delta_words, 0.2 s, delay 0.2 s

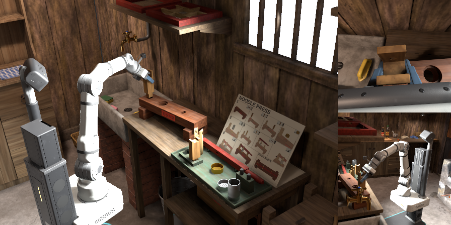R -164 899 2122, 49 73 46, 68 0 -73, 38. Camera 1129, -2 47 88, 100 5 0

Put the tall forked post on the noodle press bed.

R down 11 close 15
